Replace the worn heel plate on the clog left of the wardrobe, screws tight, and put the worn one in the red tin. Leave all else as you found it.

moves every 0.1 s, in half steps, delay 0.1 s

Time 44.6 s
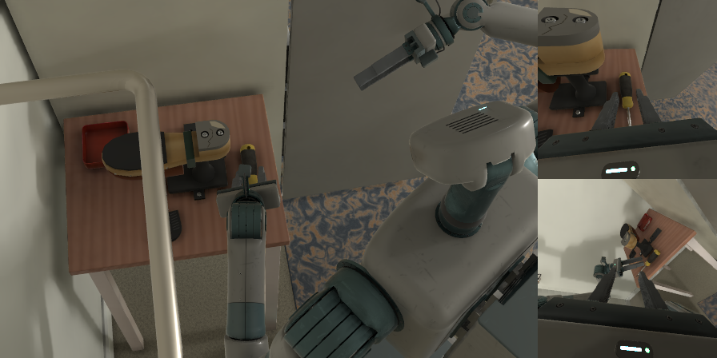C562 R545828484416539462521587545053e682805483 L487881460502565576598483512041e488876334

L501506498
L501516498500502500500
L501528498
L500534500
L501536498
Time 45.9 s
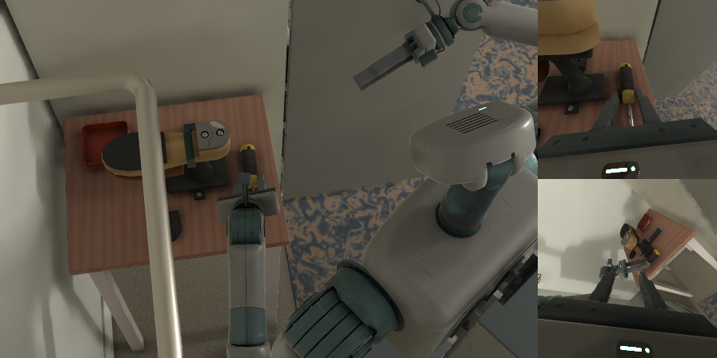C562 R545828484416539462521587545053e682805483 L487890461503565576598483511041e489876330

hold
hold
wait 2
L498490499
L499478497502502501500
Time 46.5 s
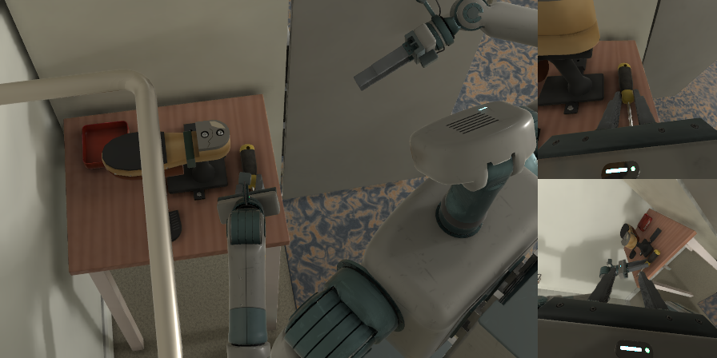C562 R545828484416539462521587545053e682805483 L488890461503566575598483511029e489876330

L504460500504508501500
L515444501508516503500
L522432504512528502500
L530426505516536504500
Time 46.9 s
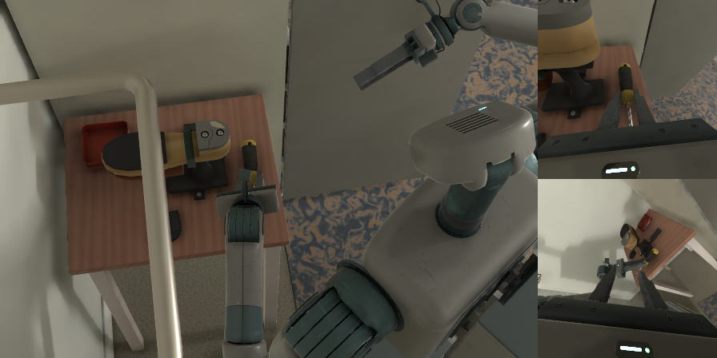C562 R545828484416539462521587545053e682805483 L489884461506564577599484506029e487876331

L534422506518542503500
L536422507520546503500
L540420508520546503500
L542422507520546503500
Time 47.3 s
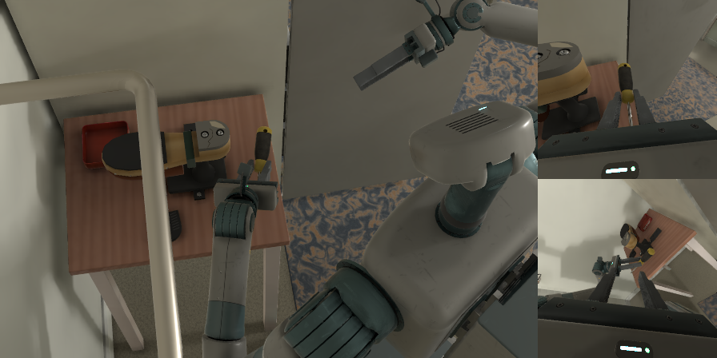C562 R545828484416539462521587545053e682805483 L494873462522557579598487482029e476872332

L544422508519546505500
L546424508519548505500
L547426511519548505500
L552430511520548503500
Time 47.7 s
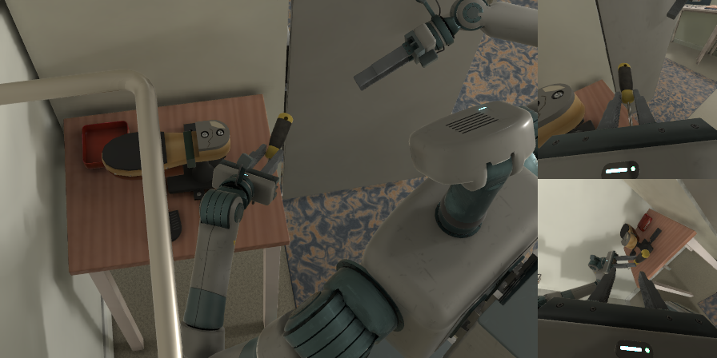C562 R545828484416539462521587545053e682805483 L501861464541550577590492457029e464866336

L553432513520546503500
L556434515520546503500
L560438518520546503500
L560444522520546503500
